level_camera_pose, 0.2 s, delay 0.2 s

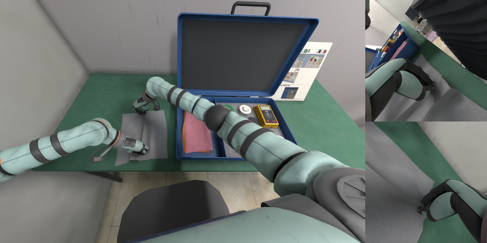R -194 533 385, -1 100 0, -100 -1 -2, 0, tips 13 34 103, 17 47 104, 4 47 104. L -168 533 170, 1 100 0, -100 1 0, 0, tips 14 -36 101, 17 -46 102, 4 -50 104. Base. Head -12 49. Camera 1324, 3 84 53, 100 -3 0
R451633346499600500400499498000t500500500i500500500m500500500 L458633293501600500400501500000t500500500i500500500m500500500 B500500500 E500500

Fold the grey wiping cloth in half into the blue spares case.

R452634346500600500400500498000t501511496i500493497m500497499 L458634293501600500400501500005t500505502i500499502m500501501
